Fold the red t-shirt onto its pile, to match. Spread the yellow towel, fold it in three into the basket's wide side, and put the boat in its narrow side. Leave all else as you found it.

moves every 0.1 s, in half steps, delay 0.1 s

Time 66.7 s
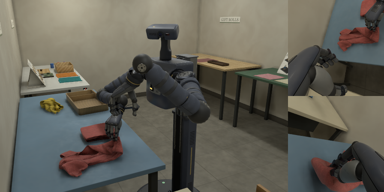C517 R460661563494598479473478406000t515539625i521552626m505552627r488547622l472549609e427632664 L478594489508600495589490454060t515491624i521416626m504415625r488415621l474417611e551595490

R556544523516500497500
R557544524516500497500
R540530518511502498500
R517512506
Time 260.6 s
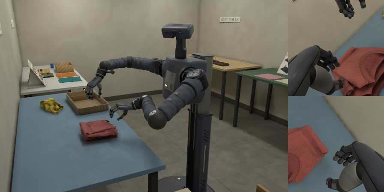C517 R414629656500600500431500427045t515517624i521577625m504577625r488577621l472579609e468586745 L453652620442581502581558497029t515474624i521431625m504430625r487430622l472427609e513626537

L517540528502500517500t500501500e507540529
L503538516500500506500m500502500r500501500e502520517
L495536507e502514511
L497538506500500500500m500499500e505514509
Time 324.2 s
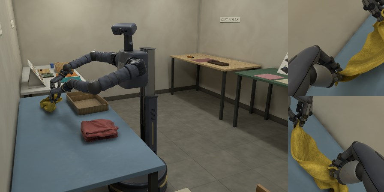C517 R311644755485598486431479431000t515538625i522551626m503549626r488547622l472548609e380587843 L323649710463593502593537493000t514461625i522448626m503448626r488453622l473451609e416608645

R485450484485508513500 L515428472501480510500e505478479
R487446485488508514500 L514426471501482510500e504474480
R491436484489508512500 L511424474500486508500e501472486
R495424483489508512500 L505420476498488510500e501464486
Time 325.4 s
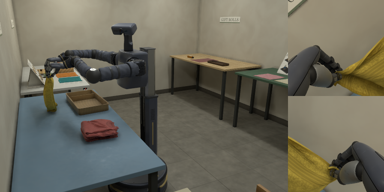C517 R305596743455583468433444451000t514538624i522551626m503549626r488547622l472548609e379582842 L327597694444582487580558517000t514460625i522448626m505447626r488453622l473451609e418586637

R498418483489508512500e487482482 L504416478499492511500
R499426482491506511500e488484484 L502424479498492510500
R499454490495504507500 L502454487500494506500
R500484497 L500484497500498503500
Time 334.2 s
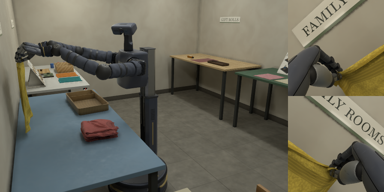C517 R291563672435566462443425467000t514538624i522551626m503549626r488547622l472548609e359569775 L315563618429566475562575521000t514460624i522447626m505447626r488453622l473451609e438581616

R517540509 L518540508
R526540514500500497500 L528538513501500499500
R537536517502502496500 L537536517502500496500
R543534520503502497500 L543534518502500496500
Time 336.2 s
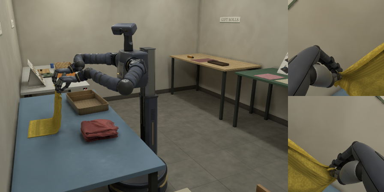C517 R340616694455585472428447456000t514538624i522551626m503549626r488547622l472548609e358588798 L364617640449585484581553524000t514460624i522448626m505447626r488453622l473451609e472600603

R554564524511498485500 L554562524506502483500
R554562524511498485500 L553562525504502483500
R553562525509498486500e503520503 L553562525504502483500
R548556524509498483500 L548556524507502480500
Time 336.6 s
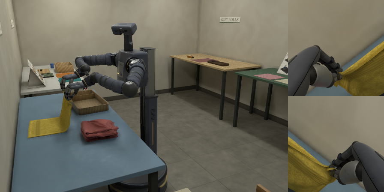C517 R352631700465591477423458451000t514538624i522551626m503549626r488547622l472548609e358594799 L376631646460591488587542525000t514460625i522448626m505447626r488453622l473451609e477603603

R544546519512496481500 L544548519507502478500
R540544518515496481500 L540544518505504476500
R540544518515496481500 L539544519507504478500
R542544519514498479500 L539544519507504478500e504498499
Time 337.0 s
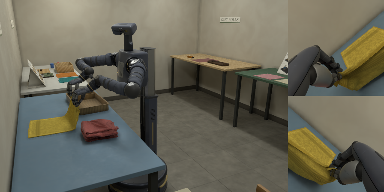C517 R362641704478596485420474446000t514538624i522551626m503549626r488547622l472548609e359598799 L386642650475596493593527525000t514460625i522448626m505447626r488453622l473451609e480604603

R542544519512498481500e500508497 L542544519505504476500e501498499
R540544518514496482500 L542544519504502478500e501500499
R540542518514496482500 L540544518505502479500e506506500
R540536518511498485500 L539534519504502483500
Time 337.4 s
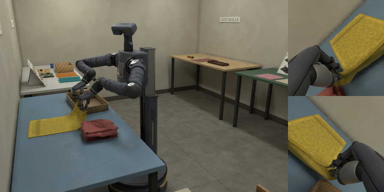C517 R372651709492600495419491442000t514539624i522551626m503549626r488547622l472548609e359600798 L396652655491600497597510523000t514460625i522448626m505447626r488453622l473451609e481605603

R540526518506500489500 L540528518502502487500
R540522518505500493500 L540524518502500490500
R542524519506500495500 L542522519503500492500
R540524518505500493500 L539524519503500492500
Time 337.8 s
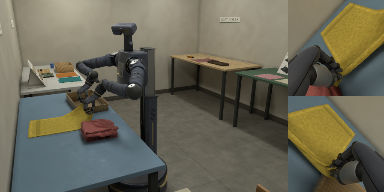C517 R381658713500600500419500442000t514539624i522551626m503549626r488547622l472548609e360604797 L405658659500600499597500523000t514460625i522448626m505447626r488453622l473451609e483607603

R537522517506498492500 L537522517502500493500
R522512512 L524514511500500494500
R507504505501500499500 L507504505
hold
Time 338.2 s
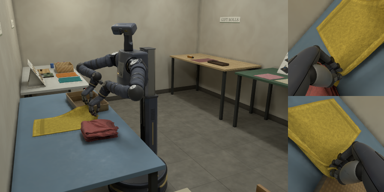C517 R388661716504600503419505441000t514539624i522551626m503550626r488547622l472548609e360607796 L412662662504600501597496523000t514460625i522448626m505447626r488453622l473451609e484608603

hold
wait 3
L500498500
hold
hold
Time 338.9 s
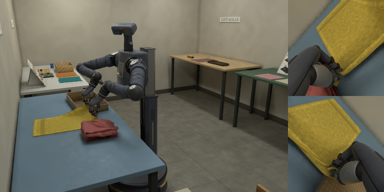C517 R388661716504600503419505442000t514539624i522551626m503550626r488547622l472548609e360607796 L411662662505600501597495523000t514460625i522448626m505447626r488453622l473451609e484608603

hold
R507500493500504500500 L503500489500500497500
R516500485500506500500 L507500478503500494500
R521500481500506500500e498506459 L508500474503500494500
R519500483500506500500 L508498476502502493500
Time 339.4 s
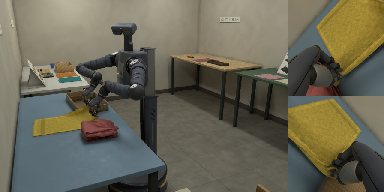C517 R390661713504600502417505444000t514539624i522551626m503550626r488547622l472548609e360608791 L412662659507600502597493523000t514460625i522448626m505447626r488453622l473451609e487605603

R510500491 L505498485
L502500496
hold
hold
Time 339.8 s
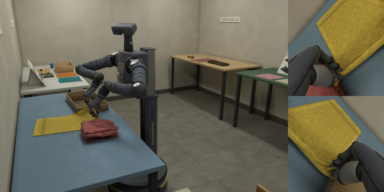C517 R392661712504600502416505446000t514539624i522551626m503550626r488547622l472548609e360609788 L413662657510600502597490522000t514460625i522448626m505447626r488453622l473451609e489604602

hold
B495500500
B481500500
B466500500
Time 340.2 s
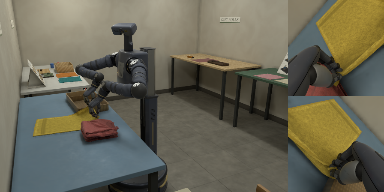C517 R393662712505600502416505446000t514539624i522551626m503550626r488547622l472548609e363609789 L414662657510599502597490522000t514460625i522448626m505447626r488453622l473451609e492604604

R510496505501500501500 B456500500
B456500500
B465500500
R493502498 B481500500
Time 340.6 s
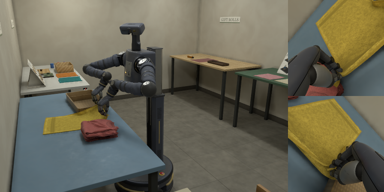C517 R411661720504600503416504446000t514539624i522551626m503550626r488547622l472548609e379609796 L432661665509600502597491522000t514460625i522448626m505447626r488453622l473451609e508604611

hold
hold
hold
hold
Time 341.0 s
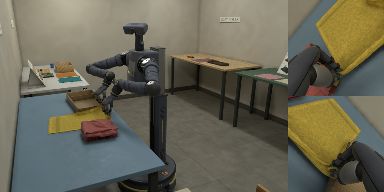C517 R412662721504600503416505446000t514539624i522551626m503550626r488547622l472548609e380609797 L433662666510599502597490522000t514460625i522448626m505447626r488453622l473451609e509604612

hold
hold
hold
R496502498492498512500 L496502498498504515500
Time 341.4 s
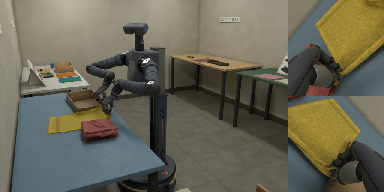C517 R412661721504600503416505446000t514539624i522551626m503550626r488547622l472548609e381609797 L434662666510600502597490522000t514460625i522448626m505447626r488453622l473451609e509604612

R496502498483496523500 L496500496497508530500
R499500499480496526500 L499500496497510535500
R497502497480496526500 L496502496497510535500
R494504497482496527500e503512497 L493504495497512535500
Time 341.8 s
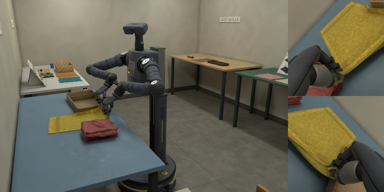C517 R411662720488599491418485444000t514539624i522551626m503549626r488547622l472548609e382612797 L432662665489599500598511516000t514460625i522448626m505447626r488453622l473451609e519603612

R493504495482496527500 L494502497497512535500
R494502497480496526500 L497502497497510535500
R496504498480496526500 L496502496497510535500
R493504498480496526500 L496502496497510535500
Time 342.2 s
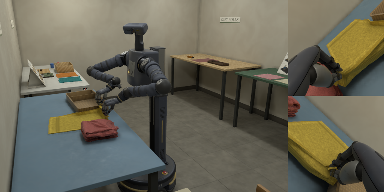C517 R409662719469592476425461446000t514539624i522551626m503549626r488547622l472548609e383616797 L430662664463593500593537508000t514460624i522448626m505447626r488453622l473451609e528601614

R493504495480496526500 L495504494497510535500
R493504495482496527500e515534513 L493504495495510537500
R494504497482496525500t506538479i496477489m502487493l500501500e519540521 L494502497496510534500t506462479i497524489m500513493
R497502500489498515500t504526488i498487494m501496496r499506501l499506501 L497500500498508521500t504474487i498514494m499505496r499493501l499495501
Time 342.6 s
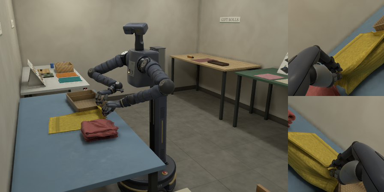C517 R407663717453580463437440451000t514539624i522551626m503549626r488547622l472548609e386622800 L428663663441580501580559500000t514459624i522447626m505447626r488453622l473451609e531603615

Rt502501497i499508500m500512500r499516501l498518501 Lt502501498i499494499m499490499r499484501l498485501
R499500499499500501500t500483500i499522500m500521499r499528502l500525500 Lt501520500i499482500m500483499r499476500l498474500
Rt500479500i498523499r500519500 Lt501524501i499478499m501485499r500482500l500481500
Rt500479501i498519499m501515499r501509498 Lt501523501i499481499m501486500r501492499l501490499
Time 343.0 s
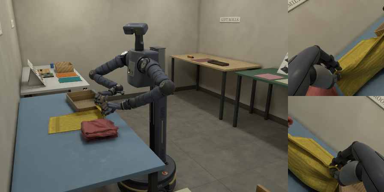C517 R406663717449576460440435453016t515533623i522563626m504564626r486567624l471568610e386623800 L427663663436577502577564498016t515467624i521437626m504435625r486435622l471433611e531604615

Rt500491501i499508500r501504498l501505499 Lt500509500i500492499m500493500r501494499l502494499
Rt500498500i500502500m500504500 Lt500501500i500499500
Ri500499500
Rt500501500 Lr500498500
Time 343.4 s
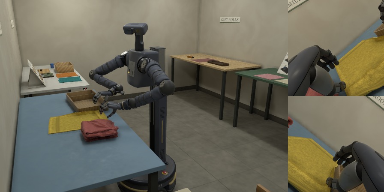C517 R406663717450576460440436453041t515519624i521575625m504574625r487574622l472576609e386623800 L427663663436577502577564498042t515482624i521425625m504426625r487426621l473424609e531604615

Ri500499500
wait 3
R497498497508500488500t500497500i500503500m500503500r500503500l500504500 L491500502504498486500t500503500i500497500m500497500r500497500l500497500
R493498493515498475500t500496500i500504500m500504500r500504500l500505500 L486498505506494471500i500496500m500496500r500496500l500496500
R492498491518498470500t500494500i500506500m500506500r500506500l501505500 L484496509507494466500t500506500i500494500m500494500r500494500l500494500
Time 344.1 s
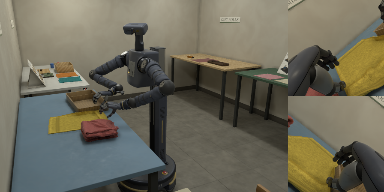C517 R406663717455581463436441450042t515518624i521575625m504576625r487576622l472578609e385621801 L426663663441581502581559500043t515482625i521424625m504424625r487424621l473422609e529603615

R492496491518500470500t500497500i500503500m500503500r500503500l500503500 L485498511507496466500t500503500i500497500m500497500r500497500l500497500
R492496491520500471500t500494500i500506500m500506500r500506500l500505500e487466501 L485498511507496466500t500506500i500495500m500495500r500494500l500495500
R492498491518498473500t500497500i500503500m500503500r500503500l500503500e487464501 L487498509506494465500t500503500i500497500m500497500r500497500l500497500
R492500491517498471500t500493500i500507500m500506500r500507500l501504500e489466502 L487500509506494465500t500507500i500493500m500493500r500493500l500496500
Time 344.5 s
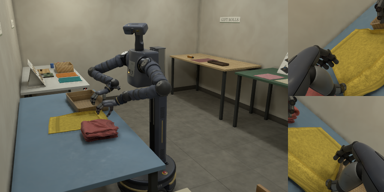C517 R405663715475594475426465443054t515512624i521581625m504582625r487582622l472584609e382614802 L424663665463593505593536506054t515487625i521419626m504419625r487418621l473416609e521604613

R492500491518500470500t500497500i500503500m500503500r500503500l500503500 L485500511507496464500t500503500i500497500m500497500r500497500l500497500
R492498491518500470500t500493500i500507500m500507500r500507500l500506499 L484500509507496464500t500507500i500493500m500493500r500493500l500494499
R492498491518500470500t500497500i500503500m500503500r500503500l500504500 L484500509507494466500t500504500i500496500m500496500r500496500l500498500e437498496
R492500491518498470500t500493500i500507500m500507500r500507500l500506498 L485500508507494466500t500507500i500493500m500493500r500493500l500494498
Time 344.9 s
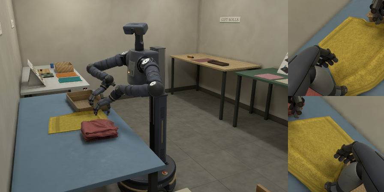C517 R404663713497599489421490439066t515507625i521588625m504588625r487588622l472590609e380608802 L421663667489599509599510510066t515493625i521412626m504412625r487412622l472410609e509605612

R492500491517498471500t500496500i500503500m500503500r500503500l500503499 L485502508507494466500i500496500m500496500r500496500
R492500491518500473500t500493500i500507500m500507500r500507500l500506498 L484502509507494466500t500507500i500494500m500494500r500494500l500493497
R492500491520500471500i500504500m500504500r500504500l499505498 L484500509506496465500m500495500
R492502491518498470500t500493500i500507500m500507500r500507500l500506497e495480483 L484500509506496465500t500506500i500494500m500494500r500494500l500495498
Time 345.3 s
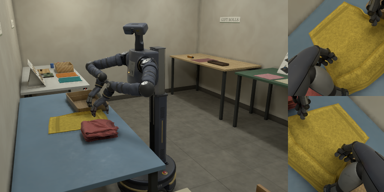C517 R403663712518598503422516439079t515500625i521594625m504594625r487594622l472595607e379604799 L419663669514598514598484514080t515501625i521406626m504406625r487405622l473405607e495605613

R495504491515498472500l500504498 L487504509507496469500
R500520497509500483500 L497522508504496480500
R508540503l500501500 L507540505
R514550506 L513548505
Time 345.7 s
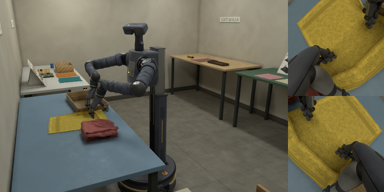C517 R403666711534593512427534441090t515494625i521600625m504599625r487600622l472600605e379604797 L418666671532593518592465516089t515505625i521401626m504401625r487401622l472401605e487607615

R514546506 L513546505
R519528509 L519528509e510506499
R526510511 L528510513e513496496
R530500516 L531500513
